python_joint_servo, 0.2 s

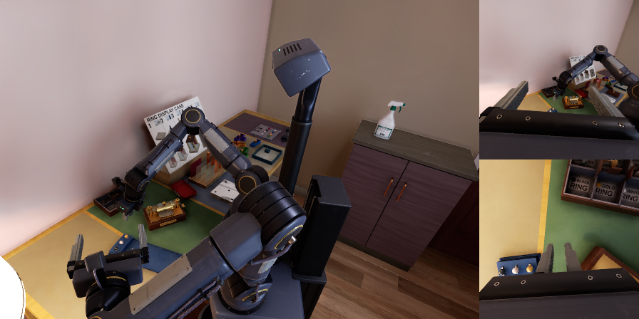R joints 18 55 39 98 -85 55 81, 553 -148 921, 31 -8 -95, -26 -97 0, 20. L joints 26 -2 -15 107 64 98 61, 369 267 1294, 41 -91 -7, -91 -41 0, 110. Torso joints 585. Base. Camera 112 656 1779, 1 -84 -54, -99 -7 10
right.servo_j([0.321, 0.966, 0.687, 1.704, -1.488, 0.967, 1.410])
right.gripper.move(0.020)
left.servo_j([0.459, -0.035, -0.260, 1.871, 1.115, 1.703, 1.067])
left.gripper.move(0.110)
torso.move(0.585)
base.move(0.000, 0.000, 0.000)

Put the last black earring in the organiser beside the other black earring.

right.servo_j([0.222, 0.993, 0.689, 1.763, -1.532, 0.988, 1.517])
